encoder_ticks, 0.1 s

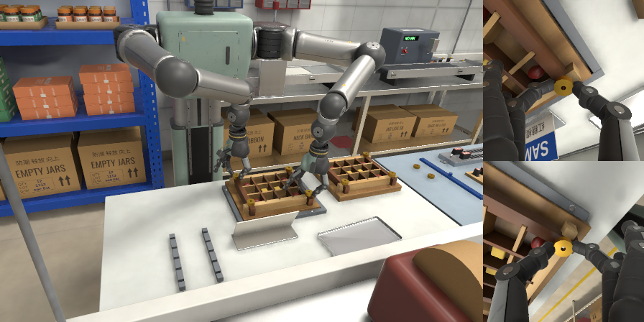R joints 89 -10 -112 117 -71 -11 0, 260 72 73, 1 0 -100, -81 -58 -1, 19, tips 0 -20 144, 23 79 145, 0 17 146, -23 78 145. L joints 90 58 -112 117 -68 -9 15, 422 284 72, -1 -4 -100, 67 74 -4, 19, tips 0 19 144, 23 -81 144, 0 -17 146, -23 -80 144. Torso joints 782. Base. Camera 1214 -246 713, -82 29 -50, 31 95 4
3063,1936,773,3380,1243,1919,2047,19,0,-20,144,23,79,145,0,17,146,-23,78,145,3069,2707,771,3382,1272,1949,2218,19,0,19,144,23,-81,144,0,-17,146,-23,-80,144,782,0,0,2048

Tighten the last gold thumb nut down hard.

3060,1938,777,3381,1239,1917,2273,5,0,7,131,23,79,145,0,-22,122,-23,78,145,3077,2702,762,3376,1275,1962,1996,4,0,-9,130,23,-81,144,0,22,122,-23,-81,144,782,0,0,2048
